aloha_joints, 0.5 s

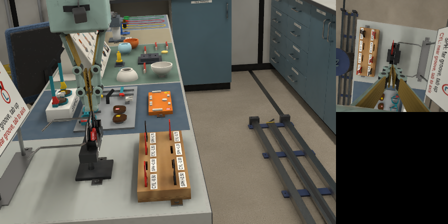R joints -16 50 70 0 60 106, 949 260 164, 0 0 -100, 100 0 0, 1. Torso joints 146. Camera 797 1207 512, -2 -92 -38, -100 4 -5
[-0.275, 0.870, 1.226, 0.000, 1.045, 1.849, 0.01, 0.146]

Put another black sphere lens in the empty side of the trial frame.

[-0.275, 0.873, 1.230, -0.001, 1.038, 1.849, 0.09, 0.146]
